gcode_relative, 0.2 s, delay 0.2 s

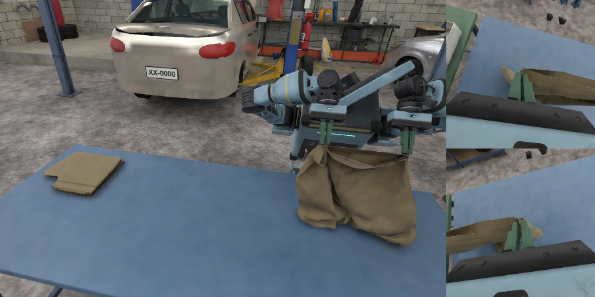R 566 -127 1157, 64 1 -77, 0 -100 -1, 6. L 563 125 1155, 64 -1 -77, -1 -100 0, 3. Base. Camera 1403 -312 1588, -84 -16 -51, -20 98 2

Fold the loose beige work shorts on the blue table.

T1 G91 G1 X-0.1 Y3.6 Z0.1 A0.0 B0.0 C0.0 S6.9
T2 G91 G1 X-0.1 Y-3.6 Z0.1 A0.0 B0.0 C0.0 S0.0
